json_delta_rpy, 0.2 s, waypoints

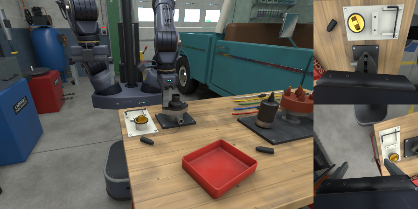R 483 -106 1016, 0 0 -100, 0 100 0, 110. L 492 146 923, 0 0 -100, -100 -4 0, 9. Base. Camera 1081 47 1187, -91 10 -41, 11 99 0

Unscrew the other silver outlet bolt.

{"right": {"position": {"x": 0.0, "y": 0.7, "z": -0.5}, "rotation": {"roll": 0.0, "pitch": -0.1, "yaw": 0.0}}, "left": {"position": {"x": 0.0, "y": 0.0, "z": 2.0}, "rotation": {"roll": 0.0, "pitch": 0.1, "yaw": 31.5}, "grip": 0.00}, "base": {"forward": 0.8, "left": 0.7, "turn_left": 0.0}}
